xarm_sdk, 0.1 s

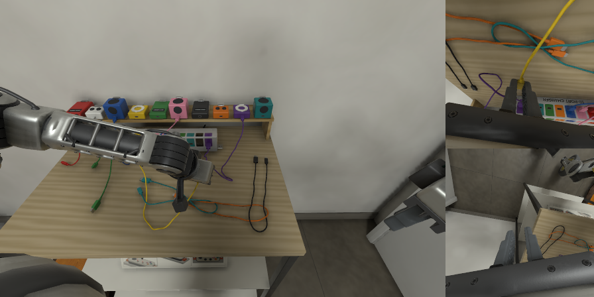R 392 -167 193, 11 14 -98, -78 63 0, 19. L 410 245 76, 49 8 -87, -15 99 0, 11. Base. Head 25 42. Camera 116 35 504, 67 31 -67, 42 -91 0
right.set_servo_cartesian([392.2, -167.3, 193.3, 180.0, 10.2, -128.8])
right.set_gripper_position(145)
left.set_servo_cartesian([410.1, 245.4, 75.7, 179.7, 29.5, -171.6])
left.set_gripper_position(84)
base.move(0.0, 0.0, 0.0)
head.move(24.9, 42.1)

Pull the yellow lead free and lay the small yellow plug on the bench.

right.set_servo_cartesian([392.1, -167.1, 193.9, 180.0, 10.2, -128.8])
left.set_servo_cartesian([387.3, 197.6, 71.9, 179.7, 29.6, -186.0])
left.set_gripper_position(2)
base.move(0.1, 0.0, 0.0)
